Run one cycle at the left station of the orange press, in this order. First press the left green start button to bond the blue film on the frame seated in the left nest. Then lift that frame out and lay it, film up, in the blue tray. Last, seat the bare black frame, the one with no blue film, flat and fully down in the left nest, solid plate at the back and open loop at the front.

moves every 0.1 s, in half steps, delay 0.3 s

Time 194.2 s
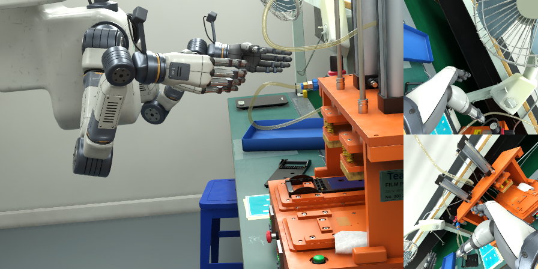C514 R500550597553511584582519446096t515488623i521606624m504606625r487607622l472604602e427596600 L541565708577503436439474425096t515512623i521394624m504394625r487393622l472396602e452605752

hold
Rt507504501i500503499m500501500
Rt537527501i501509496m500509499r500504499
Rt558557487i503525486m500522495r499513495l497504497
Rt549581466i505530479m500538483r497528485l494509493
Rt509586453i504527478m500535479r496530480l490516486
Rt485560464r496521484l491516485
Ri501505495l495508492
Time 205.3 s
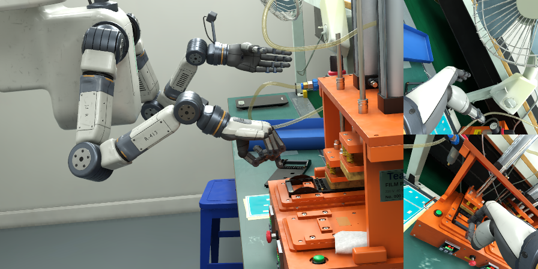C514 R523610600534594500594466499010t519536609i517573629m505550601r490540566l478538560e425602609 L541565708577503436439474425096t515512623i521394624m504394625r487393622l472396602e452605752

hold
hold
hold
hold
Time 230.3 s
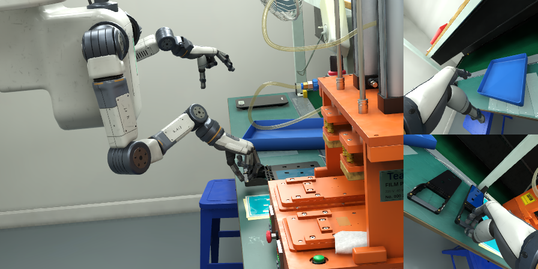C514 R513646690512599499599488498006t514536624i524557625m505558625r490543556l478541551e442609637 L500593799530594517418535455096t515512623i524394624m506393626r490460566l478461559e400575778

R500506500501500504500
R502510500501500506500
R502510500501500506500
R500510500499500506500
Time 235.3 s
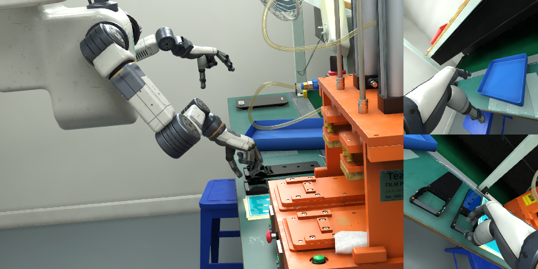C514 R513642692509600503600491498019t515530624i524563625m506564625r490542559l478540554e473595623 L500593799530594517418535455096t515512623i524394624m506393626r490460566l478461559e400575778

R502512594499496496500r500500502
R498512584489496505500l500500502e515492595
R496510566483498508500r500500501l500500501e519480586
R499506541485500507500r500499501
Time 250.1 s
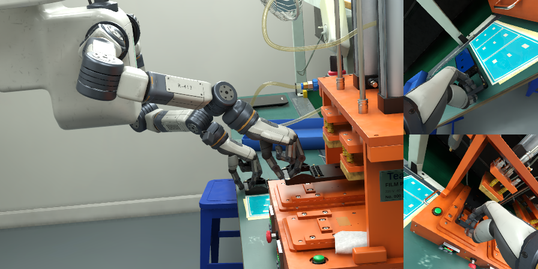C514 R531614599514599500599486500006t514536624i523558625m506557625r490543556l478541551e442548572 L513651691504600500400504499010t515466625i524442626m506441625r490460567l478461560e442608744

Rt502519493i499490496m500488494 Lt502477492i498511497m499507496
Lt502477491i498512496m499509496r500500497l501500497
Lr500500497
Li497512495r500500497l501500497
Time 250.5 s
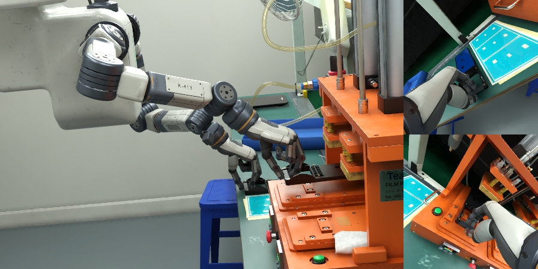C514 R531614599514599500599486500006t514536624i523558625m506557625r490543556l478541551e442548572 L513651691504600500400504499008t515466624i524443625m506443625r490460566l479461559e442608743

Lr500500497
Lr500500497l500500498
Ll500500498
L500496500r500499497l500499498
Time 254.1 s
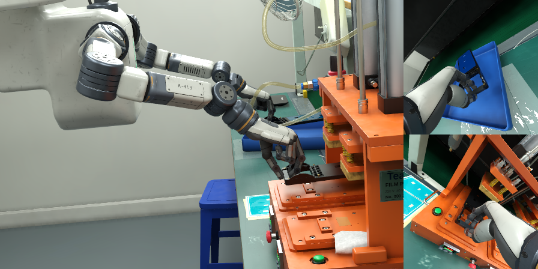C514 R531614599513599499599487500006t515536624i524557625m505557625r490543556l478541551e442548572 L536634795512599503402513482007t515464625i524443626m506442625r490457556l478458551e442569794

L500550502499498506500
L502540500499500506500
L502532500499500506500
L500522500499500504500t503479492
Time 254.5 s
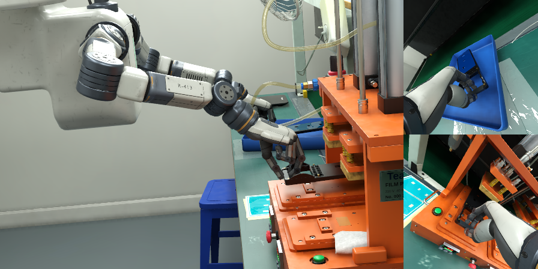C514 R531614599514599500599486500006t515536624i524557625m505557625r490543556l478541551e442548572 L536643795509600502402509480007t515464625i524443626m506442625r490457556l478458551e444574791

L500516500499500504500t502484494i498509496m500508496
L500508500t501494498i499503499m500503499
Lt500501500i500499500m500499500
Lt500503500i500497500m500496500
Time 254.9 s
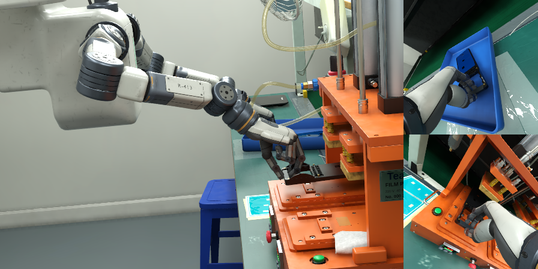C514 R531614599514599500599486500006t515536624i524557625m505557625r490543556l478541551e442548572 L536650795505600501402505481007t515464625i524443626m506442625r490457556l478458551e447578788

Lt500504500i500495500m500495500
Lt500505500i500493500m500494500r500502504l500502504
Li500495500m500497500r500501503l500501503
Lt500501500i500498500r500502506l501502506
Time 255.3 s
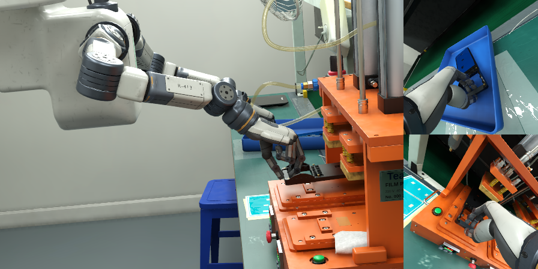C514 R531614599514599500599486500006t515536624i524557625m505557625r490543556l478541551e442548572 L536650795504600501402504481012t515467625i524441626m506440625r490457556l478458551e447578788

Lr500501504l501500503
Ll500500503
Lr500500502l500500502
Lr500500502
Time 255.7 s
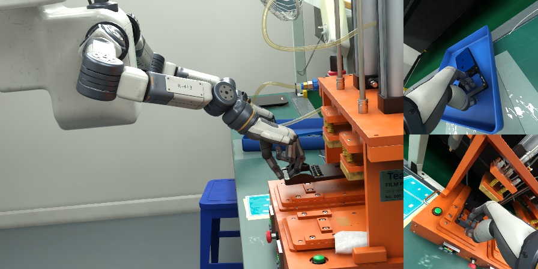C514 R531614599514599500599486500006t515536624i524557625m505557625r490543556l478541551e442548572 L536650795504600501402504480021t515471625i524435626m506436625r490459561l478460556e447578788

Lr500500502
Ri497490496m500489494 L500496500r500500502l501500501
L500472500r500500502
L500444500
L498432498505500495500l500501501
L495432497509498486500
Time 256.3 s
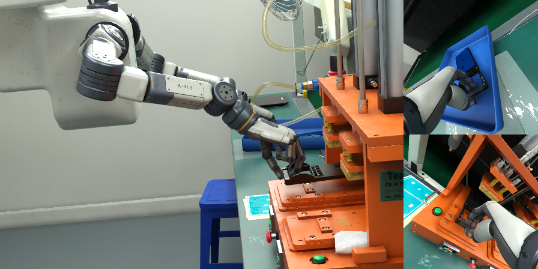C514 R531614599514599500599486500007t515536624i524558625m505557625r490543556l478541551e442548572 L536650795504600501402504480020t515471625i524435626m506436625r490460565l478460559e447578788

L489442494514496479500
L479446490515496474500e450476513
L468446485511492475500
L459444482506488480500
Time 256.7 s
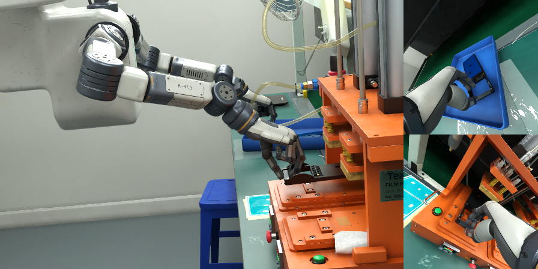C514 R531614599513599500599487500007t515536624i523558625m505557625r490543556l478541551e442548572 L535637795509599505402510480020t515471625i524435626m506436625r490460566l479461560e443571792

L449442484500486484500
L442440486495484487500
L447450491492486492500
L462466496493490495500
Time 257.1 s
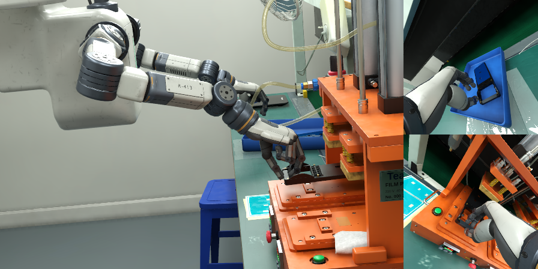C514 R531614599513599500599487500007t515536624i523558625m505557625r490543556l478541551e442548572 L530625792525596514407528476020t515471625i524435626m506436625r490460566l479461560e430567794

L479482498496494499500
hold
L498500498
hold
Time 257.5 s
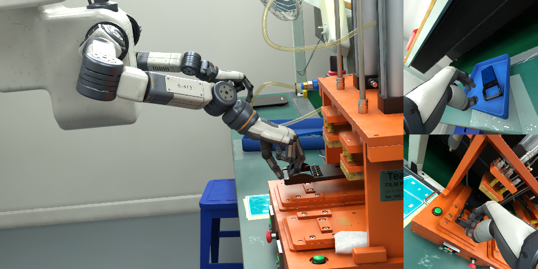C514 R531614599513599500599487500007t515536624i523558625m505557625r490543556l478541551e442548572 L519614790532594513412534466020t515471625i524435626m506436625r490460566l479461560e416568790

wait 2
R502502500498500500500t501520493i499489496m500490496
R502508502497498503500
R504510501495496505500
R504510501493498506500m500488494
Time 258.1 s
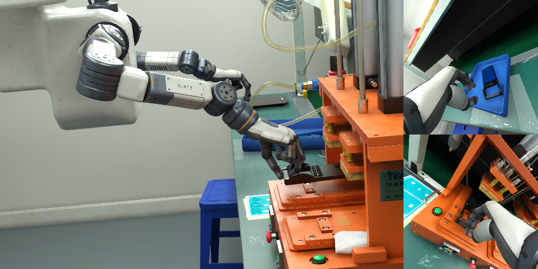C514 R531614599514599500599486500007t515536624i523558625m505557625r490543556l478541551e442548572 L518613790531594512413534465020t515471625i524435626m506436625r490460566l479461560e415568790

R504510501493498504500
R504510501493498504500
R502510500492498502500
R500510502494500499500
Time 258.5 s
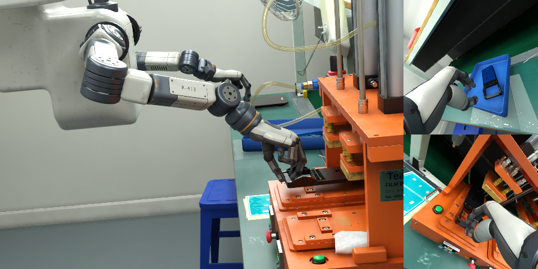C514 R532616599510599496599490502007t515536624i524557625m506558626r490543556l478541551e444550573 L518613790531594512413534465020t515471625i524435626m506436625r490460566l479461560e415568790

R500510502496500501500
R500508502
R500506502
R500506502502500502500
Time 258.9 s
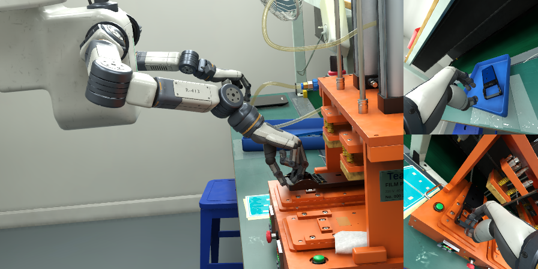C514 R532619599509599491600491503007t515536624i524557625m507558626r490543556l478541551e446553573 L518613790531594512413534465020t515471625i524435626m506436625r490460566l479461560e415568790

R500508500509498504500
R500510498513498503500
R499512496513500503500
R500500500500500500500t503521492i498492497
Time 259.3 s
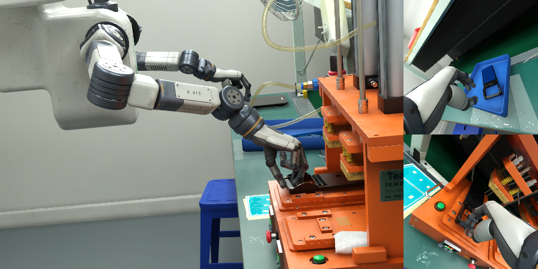C514 R532620599508599491600492503006t515536625i524557625m507558626r490543556l478541551e447553573 L518613790531594512413534465020t515471625i524435626m506436625r490460566l479461560e415568790

hold
hold
hold
hold
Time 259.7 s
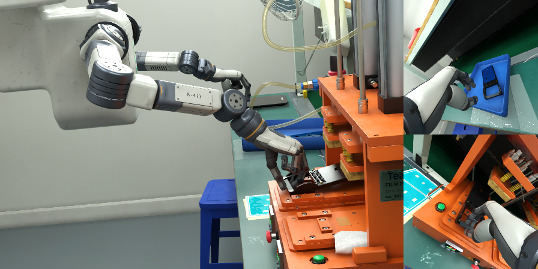C514 R532621599507600497600493504007t515535625i524556625m507556625r490543556l478541551e446553573 L518613790531594512413534465020t515471625i524435626m506436625r490460566l479461560e415568790

hold
R500496500502500498500
R500490500503500493500
R500488498502500491500
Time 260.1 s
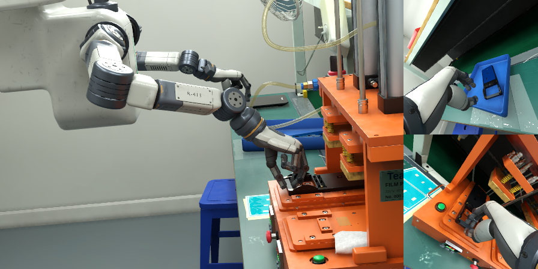C514 R532620600507600496600493504006t516535625i524557625m507557625r490543556l478541551e446553573 L518613790531594512413534465020t515471625i524435626m506436625r490460566l479461560e415568790

R500488498505500493500
R498490500505500495500
R500494500503500495500
R500498500
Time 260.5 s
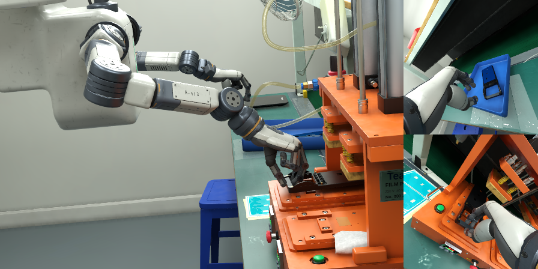C514 R532619599511599497599490504007t516535625i524557625m507557625r490543556l478541551e445552573 L518613790531594512413534465020t515471625i524435626m506436625r490460566l479461560e415568790

hold
hold
hold
hold
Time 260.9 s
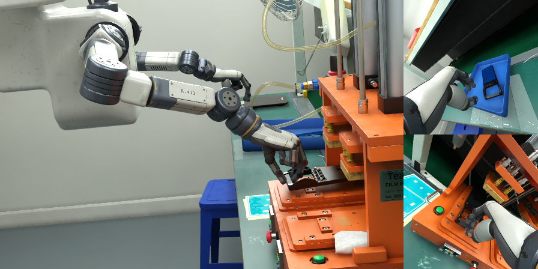C514 R532618600514599500599486504007t516535625i524557625m507557625r490543556l478541551e443550572 L518613790531594512413534465020t515471625i524435626m506436625r490460566l479461560e415568790

R502500500497500503500
R502500500491502506500
R503502497488504509500
R502502498486504509500
R502504500487504507500
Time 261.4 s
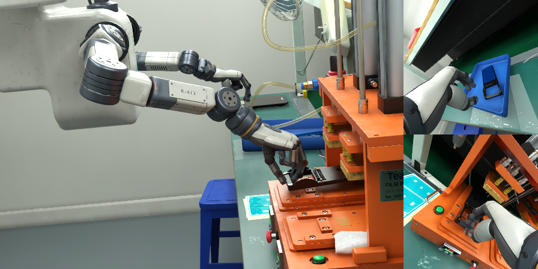C514 R532618600513599499599487504007t516535625i524557625m507557625r490543556l478541551e444551573 L518613790531594512413534465020t515471625i524435626m506436625r490460566l479461560e415568790

R502506502489502505500
R500508502492500502500
R500510500
R498510500
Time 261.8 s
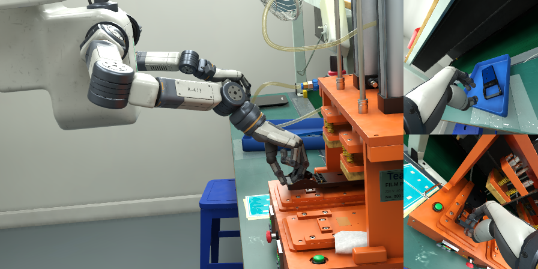C514 R533618599506599489600494502007t516535625i524557625m507557625r490543556l478541551e447553573 L518613790531594512413534465020t515471625i524435626m506436625r490460566l479461560e415568790

R498506502502500502500
R500504502506500501500
R502506500511500502500
R501508496513500501500
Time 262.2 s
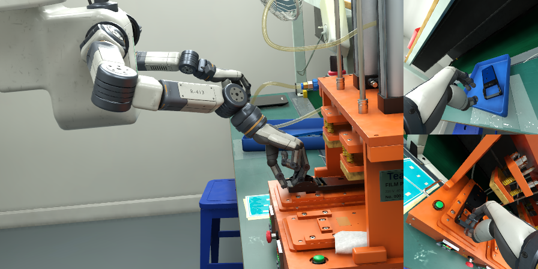C514 R533620599506599486600495502007t516535625i524557625m507557625r490543556l478541551e448555574 L518613790531594512413534465020t515471625i524435626m506436625r490460566l479461560e415568790

R499508496510500500500
R500510498506500501500
R500514498
R500500500500500500500
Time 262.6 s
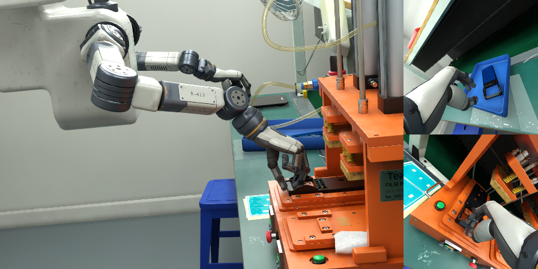C514 R533621599504600492600496502007t516535625i524557625m507557625r490543556l478541551e448555574 L518613790531594512413534465020t515471625i524435626m506436625r490460566l479461560e415568790

hold
hold
hold
hold
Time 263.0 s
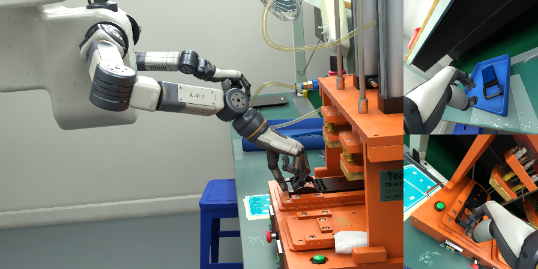C514 R533622599504600495600496502007t516535624i524557625m507557625r490543556l478541551e447554574 L518613790531594512413534465020t515471625i524435626m506436625r490460566l479461560e415568790

hold
R498494498503500497500
R498488498505500493500
R498484498504500491500
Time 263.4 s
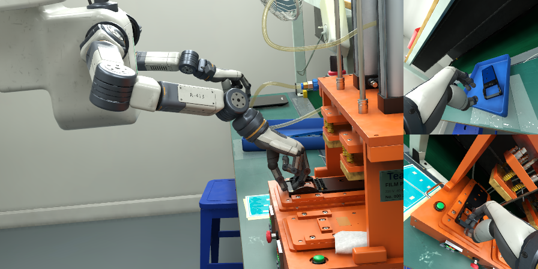C514 R533622599505600495600496502007t516535624i524557625m507557625r490543556l478541551e447554574 L518613790531594512413534465020t515471625i524435626m506436625r490460566l479461560e415568790

R498484500504500491500
R500488500504500491500
R500490500
R500494498502500498500
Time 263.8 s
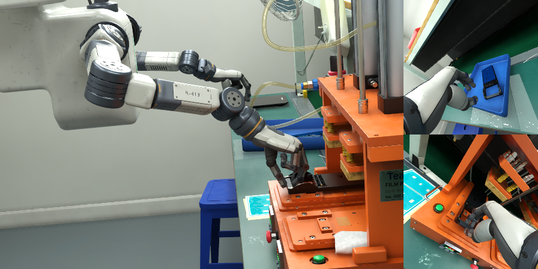C514 R533619599509600498600491501007t516535624i524557625m507557625r490543556l478541551e445552573 L518613790531594512413534465020t515471625i524435626m506436625r490460566l479461560e415568790

hold
hold
hold
hold
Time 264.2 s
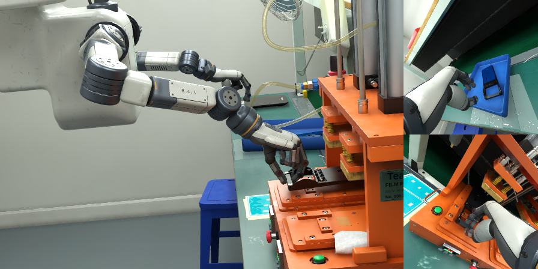C514 R533617599513599500599487501007t516535624i524557625m507557625r490543556l478541551e444551573 L518613790531594512413534465020t515471625i524435626m506436625r490460566l479461560e415568790

R500502502493500504500
R501502504481500508500
R501502506477500509500
R501506504483500506500
R500510502
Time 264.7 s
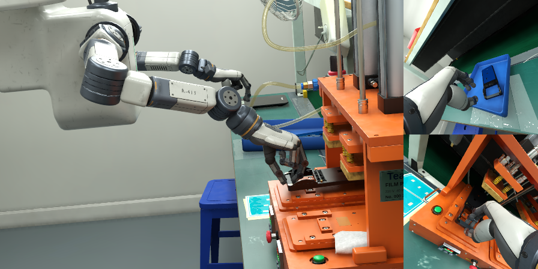C514 R532618599512599498599488501007t516535624i524557625m507557625r490543556l478541551e444551573 L518613790531594512413534465020t515471625i524435626m506436625r490460566l479461560e415568790

R500510500498500500500
R500508500
R500506502500500502500
R500506502505500503500
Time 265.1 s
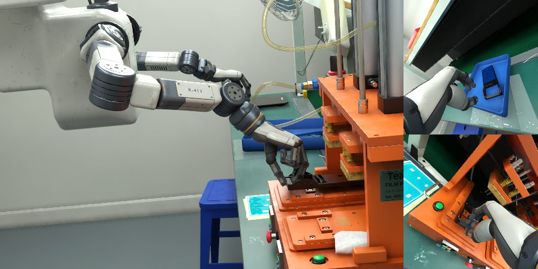C514 R533619599507599486600493502007t516535624i524557625m507557625r490543556l478541551e447554574 L518613790531594512413534465020t515471625i524435626m506436625r490460566l479461560e415568790

R500506500511500504500
R501508496513500501500
R501508496510500500500
R500510498506500501500
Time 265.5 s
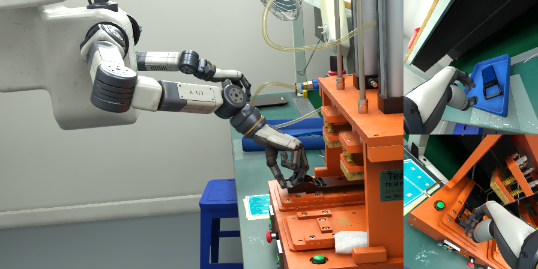C514 R533620599506599487600494502007t516535624i524557625m507557625r490543556l478541551e448555574 L518613790531594512413534465020t515471625i524435626m506436625r490460566l479461560e415568790

R500512500
R500500500500500500500
hold
hold
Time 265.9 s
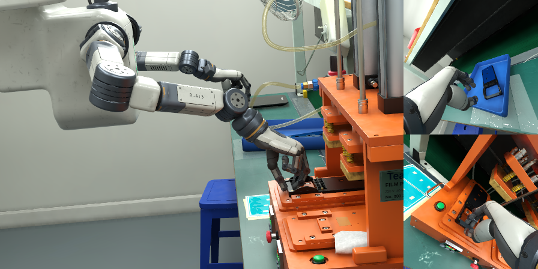C514 R533622599505600495600495502007t516535624i524557625m507557625r490543556l478541551e447555574 L518613790531594512413534465020t515471625i524435626m506436625r490460566l479461560e415568790

hold
hold
hold
R498494500503500497500
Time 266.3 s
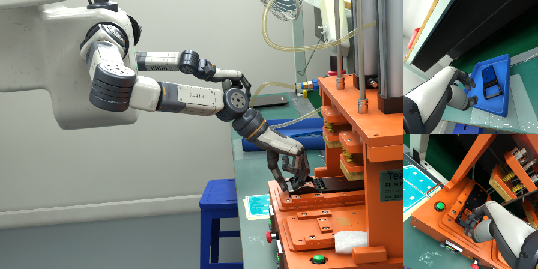C514 R533622599505600495600495502007t516535624i524557625m507557625r490543556l478541551e447554574 L518613790531594512413534465020t515471625i524435626m506436625r490460566l479461560e415568790

R498488498505500493500
R498484498504500491500
R500484500504500491500
R500486500505500493500
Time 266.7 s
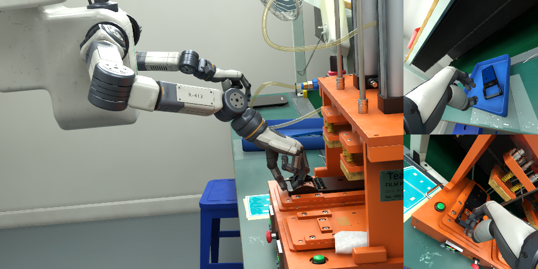C514 R533621599506600496600494502007t516535624i524557625m507557625r490543556l478541551e447554574 L518613790531594512413534465020t515471625i524435626m506436625r490460566l479461560e415568790

R500492500505500495500
R500496498
hold
hold
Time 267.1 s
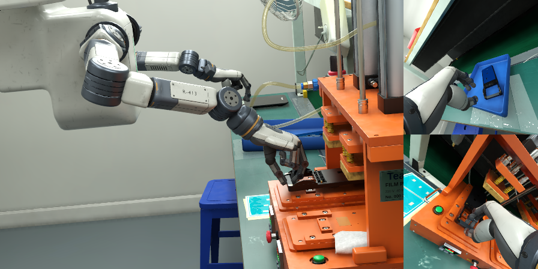C514 R533618599512599499599488502007t516535624i524557625m507557625r490543556l478541551e444551573 L518613790531594512413534465020t515471625i524435626m506436625r490460566l479461560e415568790

hold
hold
R500500500493500504500
R502502502481500508500
R503504503477500509500
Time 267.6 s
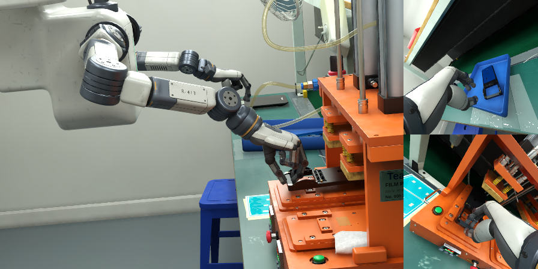C514 R533617599513599500599487501007t516535624i524557625m507557625r490543556l478541551e444551573 L518613790531594512413534465020t515471625i524435626m506436625r490460566l479461560e415568790

R502508502483500506500
R500510500
R498510500498500500500
R498508502
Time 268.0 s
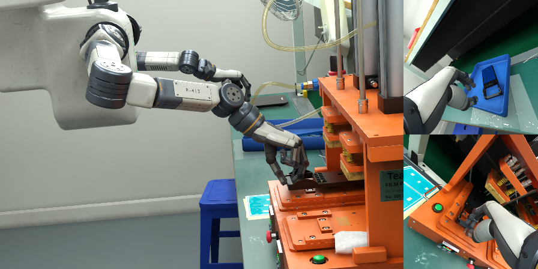C514 R533618599508599490600492502007t516535624i524557625m507557625r490543556l478541551e446553573 L518613790531594512413534465020t515471625i524435626m506436625r490460566l479461560e415568790

R501506504
R500506502505500503500
R502506498513500503500
R501506496515500501500
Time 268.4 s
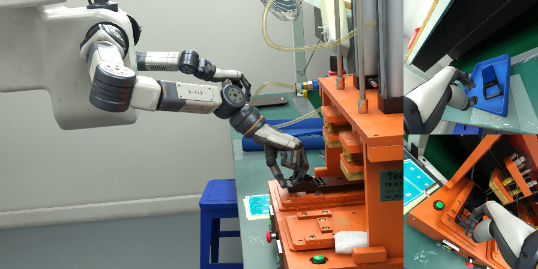C514 R533620599507599486600493503007t516535624i524557625m507557625r490543556l478541551e447555574 L518613790531594512413534465020t515471625i524435626m506436625r490460566l479461560e415568790

R501508496511500502500
R500510498
R500500500500500500500
hold
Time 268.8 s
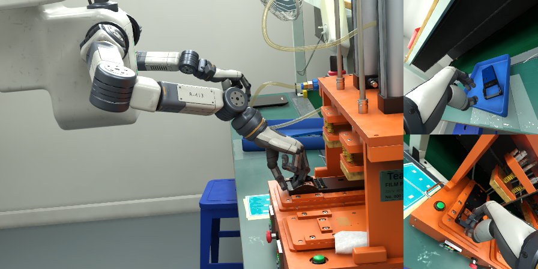C514 R533621599506600493600495502007t516535624i524557625m507557625r490543556l478541551e447555574 L518613790531594512413534465020t515471625i524435626m506436625r490460566l479461560e415568790

hold
hold
hold
hold
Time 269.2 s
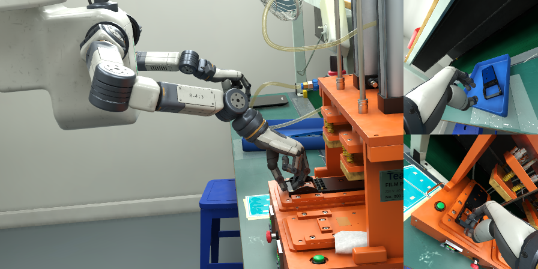C514 R533622599505600495600495502007t516535624i524557625m507557625r490543556l478541551e447555574 L518613790531594512413534465020t515471625i524435626m506436625r490460566l479461560e415568790

R500494498503500497500
R500488498505500493500
R498484500506500490500
R498484500505500493500
R500486498503500493500
R500490500503498493500
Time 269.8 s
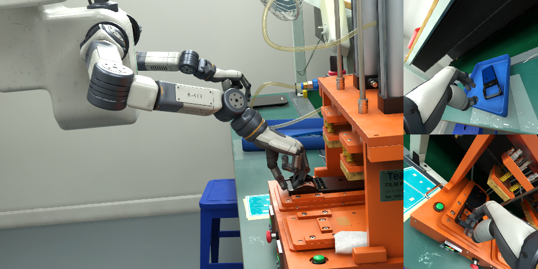C514 R533620599508600497600493502007t516535624i524557625m507557625r490543556l478541551e446553573 L518613790531594512413534465020t515471625i524435626m506436625r490460566l479461560e415568790

hold
R500498500502500500500
hold
hold
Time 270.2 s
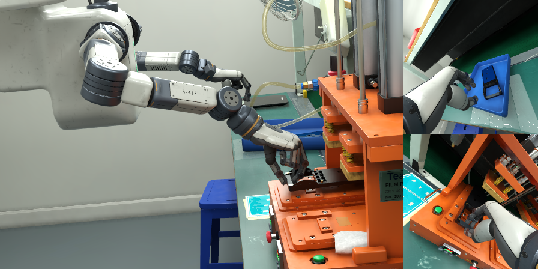C514 R533617599513599500599487502007t516535624i524557625m507557625r490543556l478541551e444551573 L518613790531594512413534465020t515471625i524435626m506436625r490460566l479461560e415568790

hold
R500500500496500501500
R500502500489502505500
R500502502483502506500
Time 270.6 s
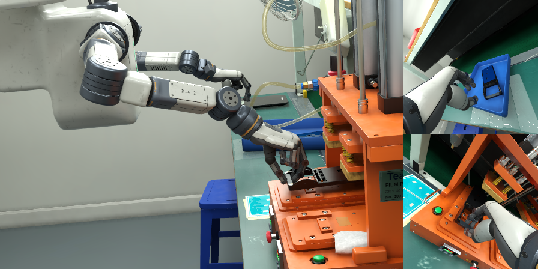C514 R533617599513599500599487502007t516535624i524557625m507557625r490543556l478541551e443551573 L518613790531594512413534465020t515471625i524435626m506436625r490460566l479461560e415568790

R501502504483502506500
R501504504487502505500
R500508500491502504500
R500510500
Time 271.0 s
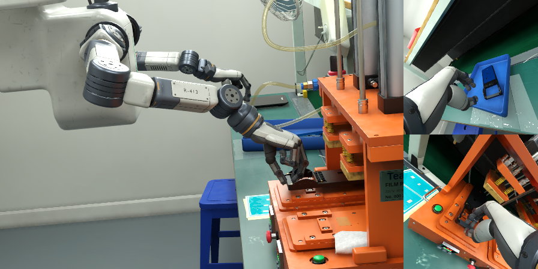C514 R533618599510599493599490502007t516535624i524557625m507557625r490543556l478541551e445552573 L518613790531594512413534465020t515471625i524435626m506436625r490460566l479461560e415568790

R502510500498500500500
R500508502
R499506504500498500500
R500506502502498502500
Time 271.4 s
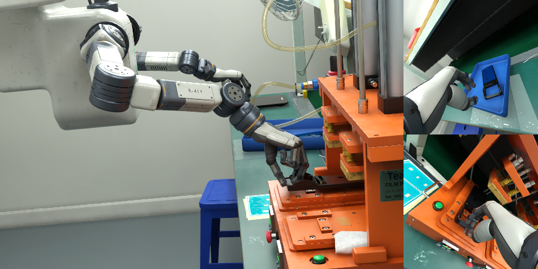C514 R533619599507599486600493501007t516535624i524557625m507557625r490543556l478541551e447555574 L518613790531594512413534465020t515471625i524435626m506436625r490460566l479461560e415568790

R500506500509500504500
R502508498513500503500
R501508496511500502500
R499510496506500501500
